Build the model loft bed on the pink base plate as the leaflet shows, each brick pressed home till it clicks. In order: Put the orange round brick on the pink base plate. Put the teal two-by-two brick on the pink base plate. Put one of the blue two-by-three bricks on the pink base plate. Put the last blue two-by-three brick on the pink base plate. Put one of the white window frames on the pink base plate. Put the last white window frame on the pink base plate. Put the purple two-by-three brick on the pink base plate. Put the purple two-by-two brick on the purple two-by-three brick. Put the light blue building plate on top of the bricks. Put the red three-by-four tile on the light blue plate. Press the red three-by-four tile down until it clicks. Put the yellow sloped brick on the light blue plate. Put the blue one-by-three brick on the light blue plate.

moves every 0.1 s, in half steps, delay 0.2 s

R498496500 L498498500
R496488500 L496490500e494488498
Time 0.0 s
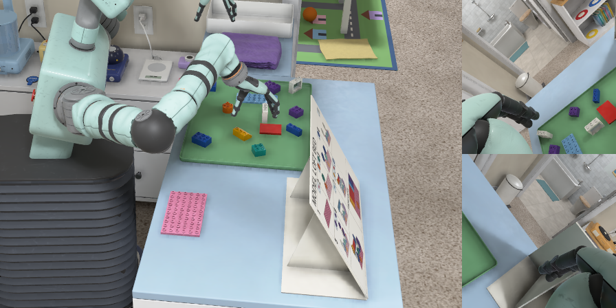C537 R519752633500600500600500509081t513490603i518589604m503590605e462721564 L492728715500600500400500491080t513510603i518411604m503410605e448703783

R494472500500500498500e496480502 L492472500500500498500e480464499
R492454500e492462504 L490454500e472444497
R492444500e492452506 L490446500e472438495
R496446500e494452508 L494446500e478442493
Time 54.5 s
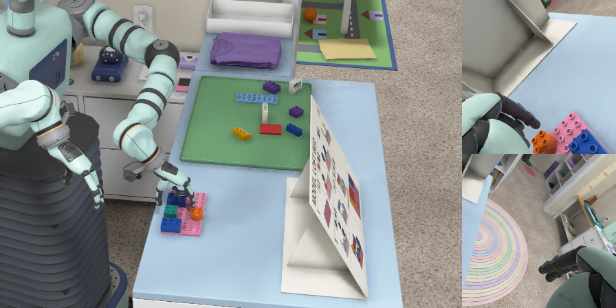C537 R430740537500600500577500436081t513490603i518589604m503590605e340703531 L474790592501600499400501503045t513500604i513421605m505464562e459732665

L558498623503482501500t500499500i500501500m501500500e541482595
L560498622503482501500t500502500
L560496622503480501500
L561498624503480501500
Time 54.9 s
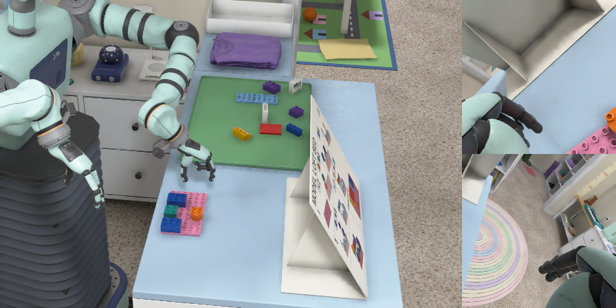C537 R430740537500600500577500436081t513490603i518589604m503590605e340703531 L488790621500600499401500489037t513495605i513426606m506464562e472727691

L561498624500480500500
L559498625500482500500
L558498623503482501500
L558498623503480501500
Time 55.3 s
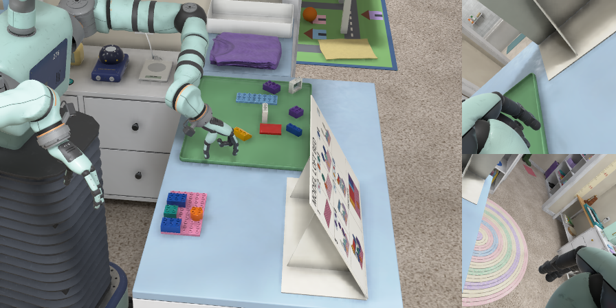C537 R430740537500600500577500436081t513490603i518589604m503590605e340703531 L501790644500600499403500476041t513498605i513424605m506464562e475726708

L560496622502480499500
L559496620500482500500
L557498621500482500500
L560498622502482499500
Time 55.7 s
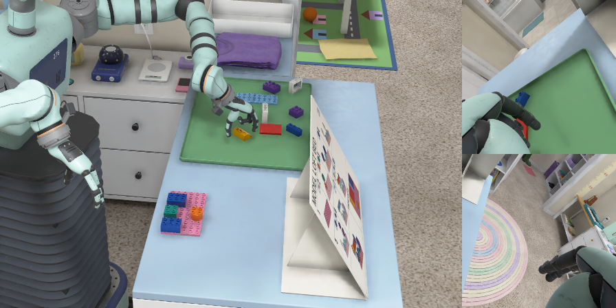C537 R430740537500600500577500436081t513490603i518589604m503590605e340703531 L516790674500600500408499461041t513498605i513424605m506464562e471724734

L559496620502482499500
L557498621499482498500
L557498621499482498500
L558496618502482499500e485500525
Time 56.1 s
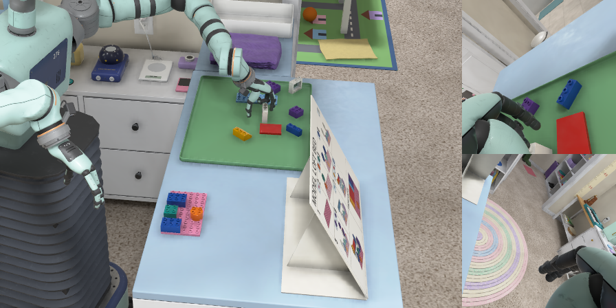C537 R430740537500600500577500436081t513490603i518589604m503590605e340703531 L530790701500600500414500449041t513498605i513424605m506464562e466724747

L558496618502482499500e492500512
L558496617499482498500
L556496613501482497500
L549498603501484497500
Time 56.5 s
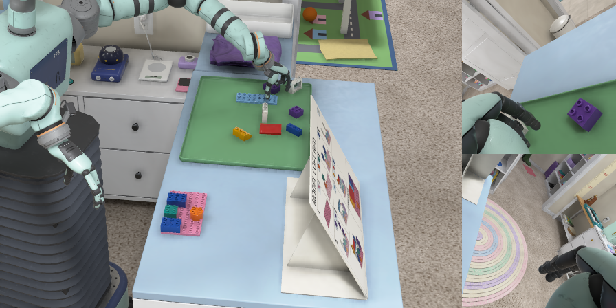C537 R430740537500600500577500436081t513490603i518589604m503590605e340703531 L542790724499600500421499439041t513498605i513424605m506464562e464724751

L542498587501486497500
L534498570502488499500
L526498552502492499500
L518502534501496497500
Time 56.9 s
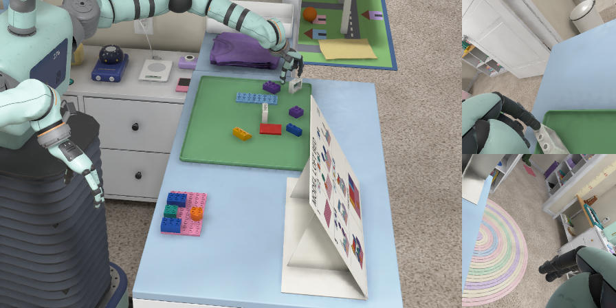C537 R430740537500600500577500436081t513490603i518589604m503590605e340703531 L553790746499600500429499430041t513498605i513424605m506464562e465728749

L508508518501496497500
L501508506
L499502503
hold
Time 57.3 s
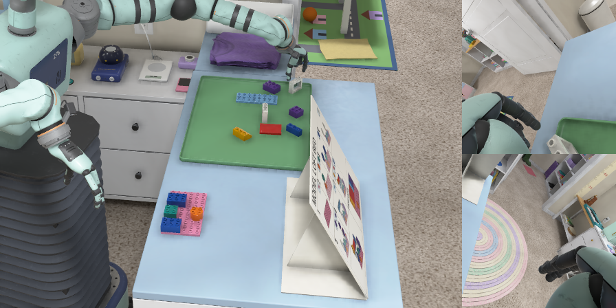C537 R430740537500600500577500436081t513490603i518589604m503590605e340703531 L557792753500600500432500427041t513498605i513424605m506464562e467732744

hold
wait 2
L497496497
L496496495
hold
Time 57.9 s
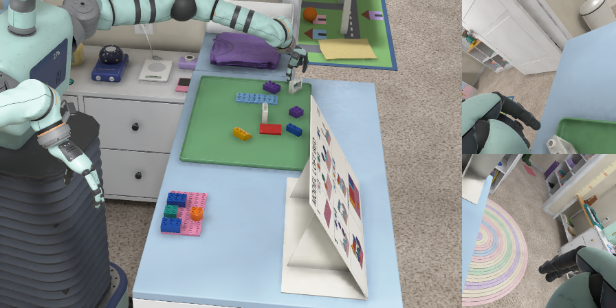C537 R430740537500600500577500436081t513490603i518589604m503590605e340703531 L557792753500600500432500427041t513498605i513424605m506464562e467732744

hold
L496510500
L495522498
L497526499
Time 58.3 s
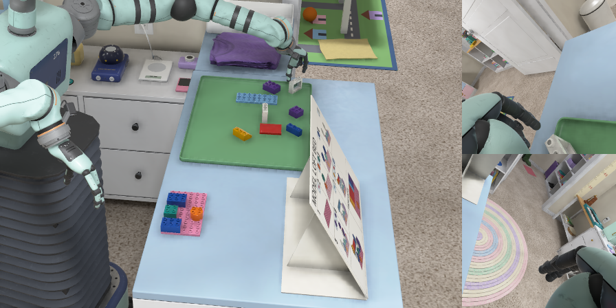C537 R430740537500600500577500436081t513490603i518589604m503590605e340703531 L557792752500600500432500427041t513498605i513424605m506464562e467732744

L498524501
L496514502
hold
hold
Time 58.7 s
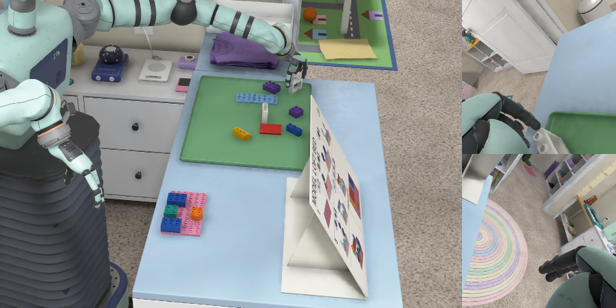C537 R430740537500600500577500436081t513490603i518589604m503590605e340703531 L556798752500600500432500427041t513498605i513424605m506464562e467735743

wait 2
L497496499t500498500i500503500
Lt500496500i500505500
Li500505500
Lt500496500i500505500
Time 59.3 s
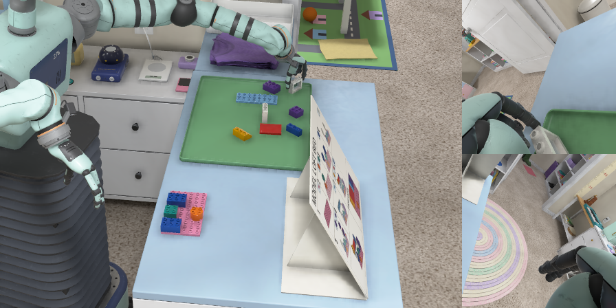C537 R430740537500600500577500436081t513490603i518589604m503590605e340703531 L556798752500600500432500427040t513497605i513425605m506464562e467736743

Lt500497500i500505500
Lt500497500i500505500
Lt500497500i500505500
Lt500496500i500505500
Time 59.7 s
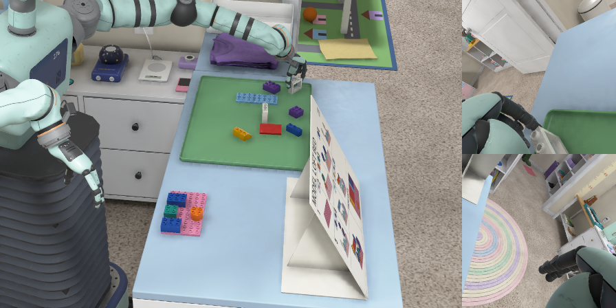C537 R430740537500600500577500436081t513490603i518589604m503590605e340703531 L556798752500600500432500427032t513493605i513431605m506464562e467735743

Lt500501500i500502500
Lt500494500i500506500
Lt501487499i501512498m500500498
Lt501481498i502517497m500500497
L496494500
L494484496500502500500t501480497i502518496m500500497
L491472491m500500497
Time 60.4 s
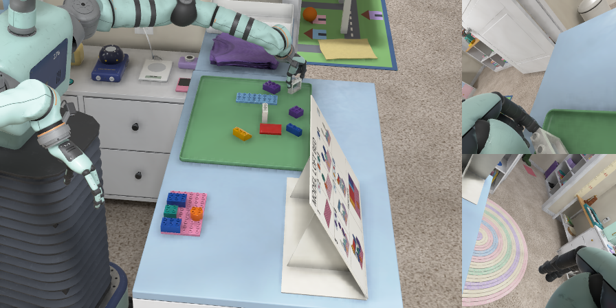C537 R430740537500600500577500436081t513490603i518589604m503590605e340703531 L556798752500600500432500427028t513491605i513436605m506464561e467736743

L480452470500506500500e491462524
L466440445500510500500m500500497e483448534
L450448419498514501500
L439466400498518501500
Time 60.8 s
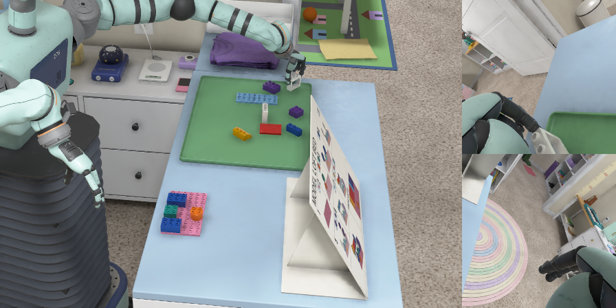C537 R430740537500600500577500436081t513490603i518589604m503590605e340703531 L554791747501600501429501430027t513490605i513436605m506464557e465727749

L433482392499520503500m500500498
L433494388499520503500
L433498388499520503500
L433496388498520501500m500499499e511490482
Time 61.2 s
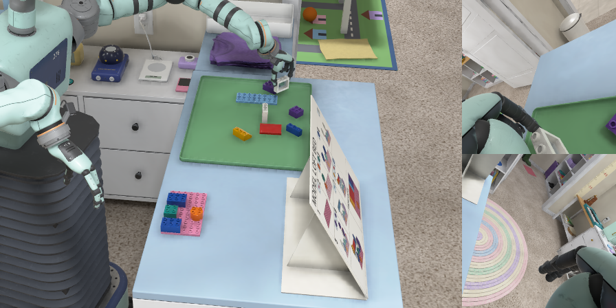C537 R430740537500600500577500436081t513490603i518589604m503590605e340703531 L542785728501600500421501438027t513490605i513436605m506464555e462722754

L433496388498520501500
L431498388499520503500
L431498387501520502500
L433498388500520500500
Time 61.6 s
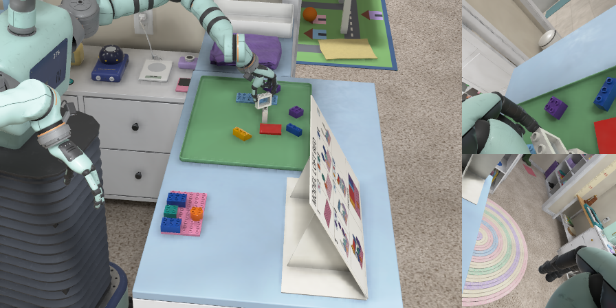C537 R430740537500600500577500436081t513490603i518589604m503590605e340703531 L528785704501600500413501451028t513490605i513436605m506463553e463720751

L434498389499520503500
L433498388499522503500
L432498390500522500500
L432496390500520500500e525500416
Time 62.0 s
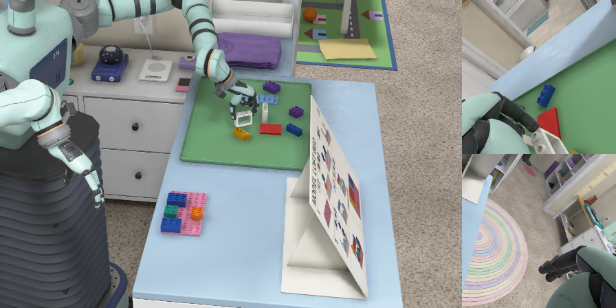C537 R430740537500600500577500436081t513490603i518589604m503590605e340703531 L513785679501600500406501465028t513490605i513436605m506463553e469722740

L434496389498520501500e520498409
L434498389498520501500
L433496392498520501500
L434496394498520501500
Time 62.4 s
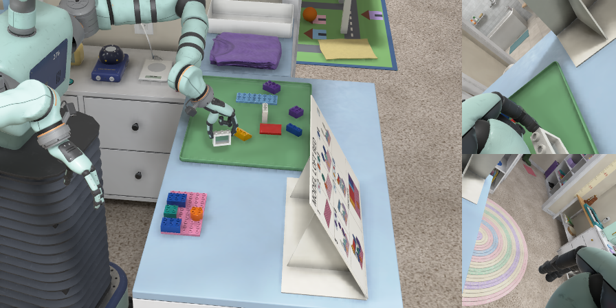C537 R430740537500600500577500436081t513490603i518589604m503590605e340703531 L496785651501600501402501482028t513490605i513436605m506463553e475722716

L437498397498520501500
L441498404500518500500
L449496418500516500500
L456498432498514501500
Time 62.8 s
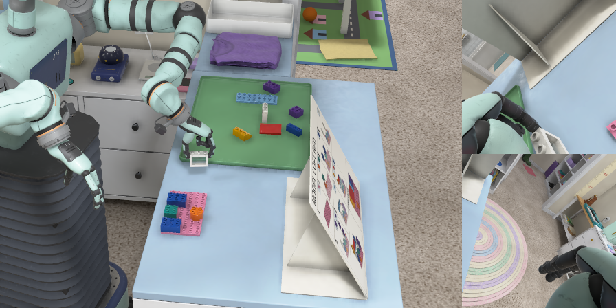C537 R430740537500600500577500436081t513490603i518589604m503590605e340703531 L483785630500600500400500495028t513490605i513436605m506463553e474723700

L465506448497510499500
L474516463497508499500
L486520478
L493516490498502501500
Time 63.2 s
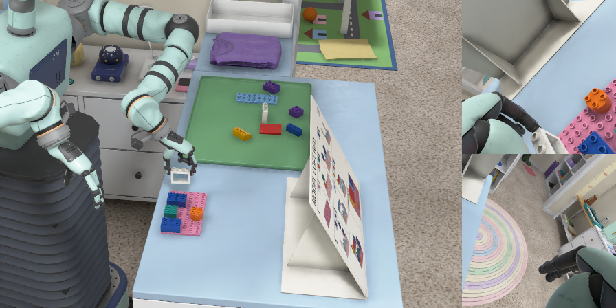C537 R430740537500600500577500436081t513490603i518589604m503590605e340703531 L474786614501600501400501505028t513490605i513436605m506463553e470724685

L495508498
hold
L499498503
hold
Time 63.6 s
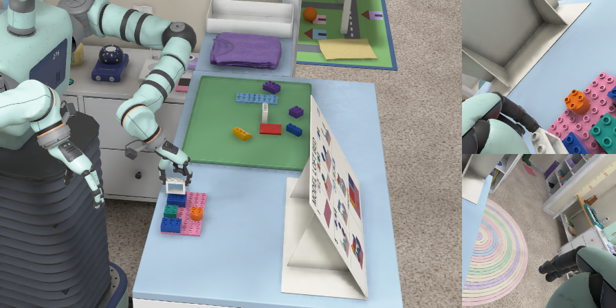C537 R430740537500600500577500436081t513490603i518589604m503590605e340703531 L471790610500600500400500508028t513490605i513436605m506463553e469727681

hold
hold
L500496504
L499496507
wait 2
L499498503
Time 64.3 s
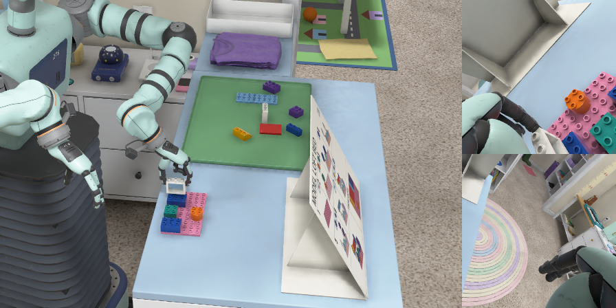C537 R430740537500600500577500436081t513490603i518589604m503590605e340703531 L472790610500600500400500508028t513490605i513436605m506463553e469727682

hold
L501498502
L503502501
L503504501502500499500
L501504502
L499502503
